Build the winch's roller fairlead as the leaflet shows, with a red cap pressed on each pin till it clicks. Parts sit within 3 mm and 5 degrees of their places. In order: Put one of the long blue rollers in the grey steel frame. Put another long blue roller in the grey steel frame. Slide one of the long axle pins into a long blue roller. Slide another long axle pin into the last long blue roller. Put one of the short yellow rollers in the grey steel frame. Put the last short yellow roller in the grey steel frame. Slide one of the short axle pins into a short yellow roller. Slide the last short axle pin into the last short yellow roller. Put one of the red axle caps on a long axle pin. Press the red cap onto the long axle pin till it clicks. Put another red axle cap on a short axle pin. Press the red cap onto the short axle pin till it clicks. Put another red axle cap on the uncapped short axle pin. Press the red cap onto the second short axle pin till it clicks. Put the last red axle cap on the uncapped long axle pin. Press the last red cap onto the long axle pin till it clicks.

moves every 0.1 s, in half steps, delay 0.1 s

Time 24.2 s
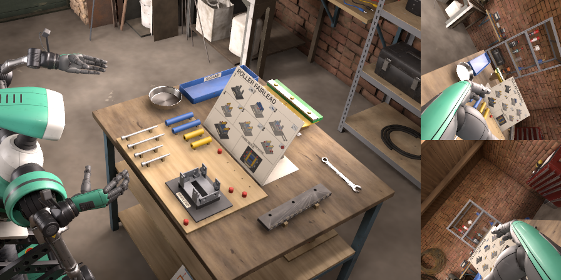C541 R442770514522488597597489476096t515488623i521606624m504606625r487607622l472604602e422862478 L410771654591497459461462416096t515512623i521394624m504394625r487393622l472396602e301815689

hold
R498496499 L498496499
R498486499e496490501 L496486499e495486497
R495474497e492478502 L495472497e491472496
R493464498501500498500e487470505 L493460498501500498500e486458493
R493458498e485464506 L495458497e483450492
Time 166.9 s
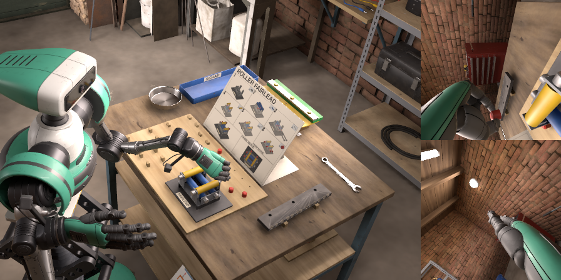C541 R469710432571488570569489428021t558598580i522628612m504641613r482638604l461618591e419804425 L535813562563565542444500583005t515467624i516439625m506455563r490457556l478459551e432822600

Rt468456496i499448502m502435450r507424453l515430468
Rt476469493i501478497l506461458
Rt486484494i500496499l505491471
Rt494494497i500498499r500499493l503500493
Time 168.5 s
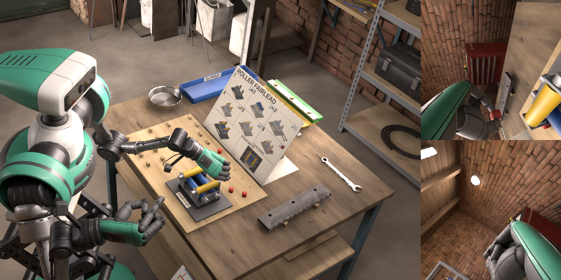C541 R489708434566480573573492432000t521544580i518546624m506544575r490540566l477539559e422803426 L535813562563565542444500583005t516467624i516439625m506455563r490457556l478459551e432822600

R607524539508496498500e514502507
R614536549506494499500e515502509
R617548561504494499500e515502509
R614560574500494498500e515502511
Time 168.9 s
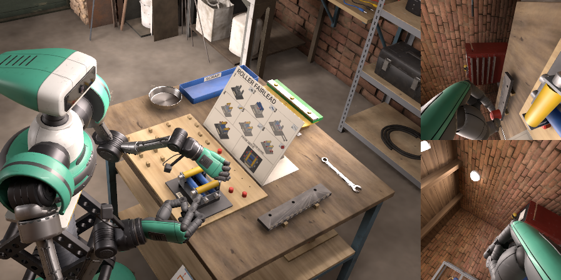C541 R510713441563476574575495435000t521544580i518546624m506544575r490540566l477539559e425803427 L535813562563565542444500583005t516467624i516439625m506455563r490457556l478459551e432822600

R609574588498494499500e513504511
R601588602493494498500e513504511
R589600613491492496500e511504512
R577614623489488497500e512506514
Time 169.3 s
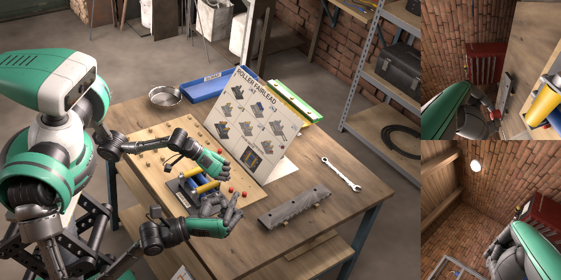C541 R533727458559476577578492438000t521544580i518546624m506544575r490540566l477539559e428803429 L535813562563565542444500583005t516467624i516439625m506455563r490457556l478459551e432822600

R562624629486486495500e514504513
R548630632486484495500e516504514
R538630631485484491500e521502517
R531620628482482486500e533496523
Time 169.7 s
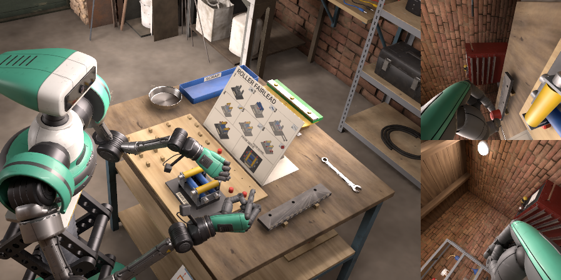C541 R546751483551481584583485447000t521544580i518546624m506544575r490540566l477539559e431804432 L535813562563565542444500583005t516467624i516439625m506455563r490457556l478459551e432822600

R527602629474480480500e548488527
R519586629469476475500e557480531
R508580626464470474500e560476532
R494584621459464477500e555472531
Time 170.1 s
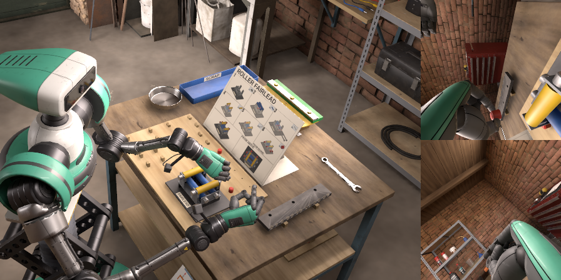C541 R551775513534492594586463466000t521544580i518546624m506544575r490540566l477539559e443801439 L535813562563565542444500583005t516467624i516439625m506455563r490457556l478459551e432822600

R483590612456462482500e553470528
R477594595455462485500e548468525
R474598575454462489500e543466522
R473598556452464492500e537468522 Lt500490497i501511496
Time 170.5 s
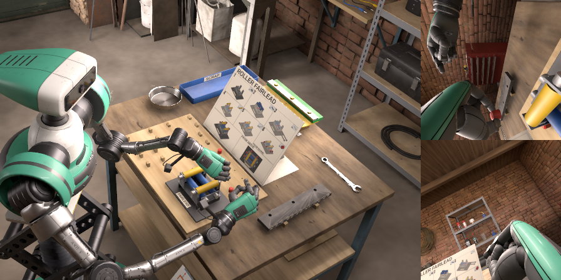C541 R548792532512514598586448497000t521544580i518546624m506544575r490540566l477539559e450797444 L535813562563565542444500583005t516467624i516439625m506455563r490457556l478459551e432822600

R475594537455468495500e532470519
R477586522458472498500e527472516
R482572509463478499500e522474513
R484558502469482500500e517478510
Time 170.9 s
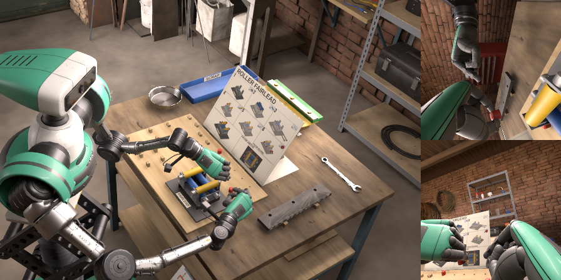C541 R542812541491543590580450532000t521544580i518546624m506544575r490540566l477539559e457792448 L535813562563565542444500583005t516467624i516440625m506455563r490457556l478459551e432822600

R489544497475486500500e514484507
R493532498482492503500e510490506
R498516499490496501500e505494503
hold
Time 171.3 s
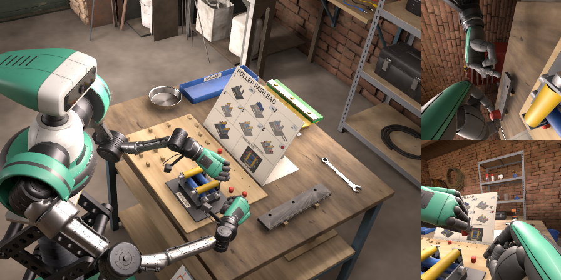C541 R539823541482558580577457548000t521544580i518546624m506544575r490540566l477539559e460789450 L535813562563565542444500583005t516467624i516440625m506455563r490457556l478459551e432822600

hold
hold
hold
L497498503495494503500
L494498508487486505500
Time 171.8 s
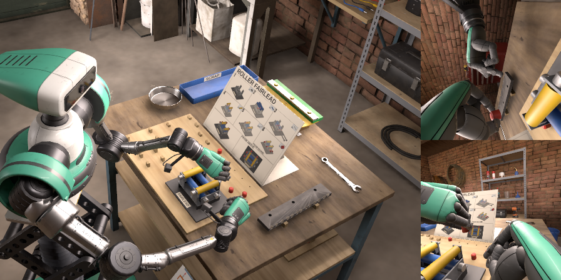C541 R539823541482559578576458549000t521544580i518546624m506544575r490540566l477539559e460788450 L535813562563565542444500583005t516467624i516440625m506455563r490457556l478459551e432822600

L491496513479480507500e502500491
L489496515476476510500e507498502
L488494518474472513500e508498498
R500500500 L488494518474472513500e507498496
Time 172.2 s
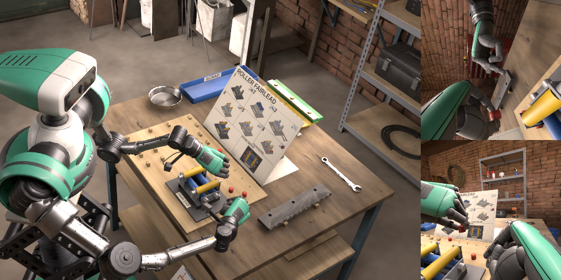C541 R539823541482559579576458549000t521544580i518546624m506544575r490540566l477539559e460789450 L533813564554573541434507575005t516467624i516440625m506455563r490457556l478459551e432822598

L488494518474472511500e508496500
L488496518476472510500e508498498
L488496518474472513500e508498500
L488496518474474513500e509496504
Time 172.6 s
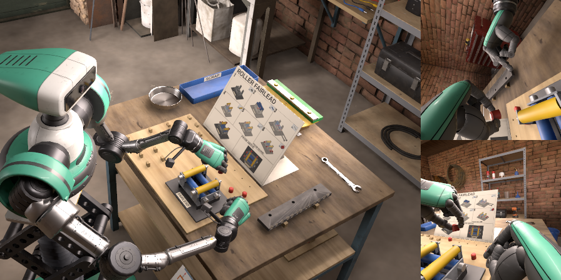C541 R539823541482559579576458549000t521544580i518546624m506544575r490540566l477539559e460789450 L530812568540584536420513559005t516467624i516440625m506455563r490457556l478459551e433822598

L488496519474474513500e507498502
L487498520476472510500e505498503
L487498520474472511500e504498507
L487498520474474513500e503498503
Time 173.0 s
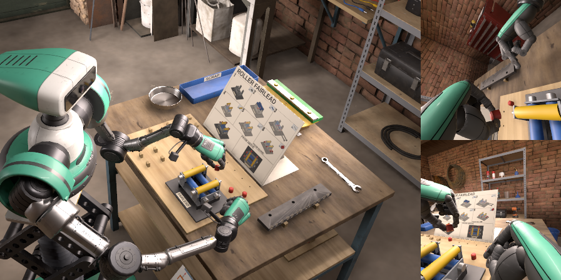C541 R539823541482559579576458549000t521544580i518546624m506544575r490540566l477539559e460789450 L527812571526593526409514540005t516467624i516440625m506455563r490457556l478459551e434822598

L487498522474474513500e503498503
L487500520474472513500e500498508
L485502522476472512500e499500504
L485502522476474512500e496504493
